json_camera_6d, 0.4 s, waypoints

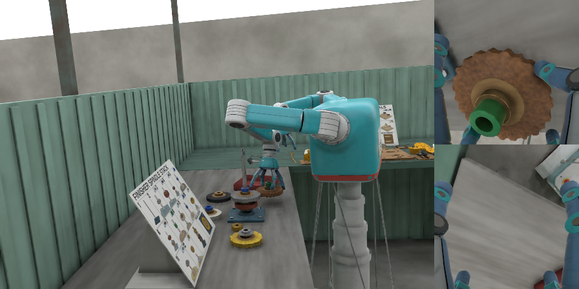R 359 17 2139, 6 98 17, -43 18 -88, 126, tips 0 -73 123, 73 0 123, 0 72 123, -72 0 123. L 216 181 1658, -8 99 -8, -33 5 94, 69, tips 0 44 123, 76 0 122, 0 -38 123, -76 0 122. Base. Camera 1324, -7 -98 -17
{"right": {"position": [0.359, 0.017, 2.139], "rotation": [0.900, 0.017, -0.435, -0.430, 0.184, -0.884], "gripper": 0.126, "thumb": [0.000, -0.073, 0.123], "index": [0.073, 0.000, 0.123], "middle": [0.000, 0.072, 0.123], "ring": [-0.072, 0.000, 0.123]}, "left": {"position": [0.216, 0.181, 1.658], "rotation": [-0.939, -0.100, -0.329, -0.335, 0.049, 0.941], "gripper": 0.069, "thumb": [0.000, 0.044, 0.123], "index": [0.076, 0.000, 0.122], "middle": [0.000, -0.038, 0.123], "ring": [-0.076, 0.000, 0.122]}, "base": [0.000, 0.000, 0.000]}

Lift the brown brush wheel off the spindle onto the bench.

{"right": {"position": [0.360, 0.017, 2.139], "rotation": [0.904, 0.007, -0.428, -0.422, 0.186, -0.887], "gripper": 0.126, "thumb": [0.000, -0.073, 0.123], "index": [0.072, 0.000, 0.123], "middle": [0.000, 0.072, 0.123], "ring": [-0.072, 0.000, 0.123]}, "left": {"position": [0.218, 0.220, 1.665], "rotation": [-0.940, -0.051, -0.336, -0.339, 0.051, 0.939], "gripper": 0.054, "thumb": [0.000, 0.013, 0.113], "index": [0.075, 0.000, 0.122], "middle": [0.000, 0.004, 0.102], "ring": [-0.076, 0.000, 0.122]}, "base": [0.000, 0.000, 0.001]}
